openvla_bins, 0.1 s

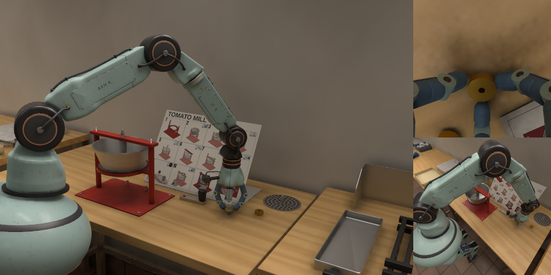R 76 236 1369, -3 96 27, 12 -27 96, 32, tips 0 -25 144, 20 12 144, -20 12 144. Base. Camera 616, 3 -96 -27

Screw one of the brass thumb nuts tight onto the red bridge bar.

128 128 128 128 128 128 36 128 137 125 117 121 124 139 121 124 128 128 128
